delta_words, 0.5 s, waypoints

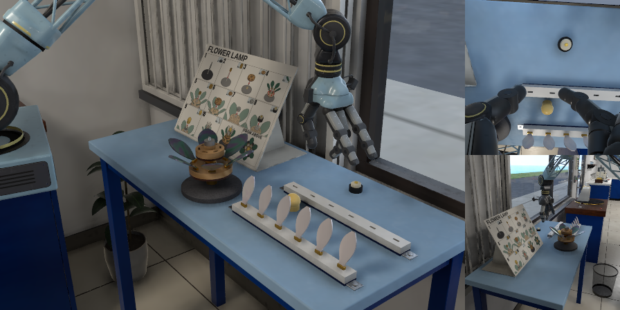R 205 513 1222, -2 100 0, 58 1 -81, 51, tips 0 -38 176, 30 124 157, 0 36 178, -30 125 157. Base. Camera 640, -1 40 92, 100 3 0

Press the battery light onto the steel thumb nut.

R right 80 down 59 near 1 ccw 8 tipright 1 open 1t500500500i500500500m500500500r500501499 B500500500
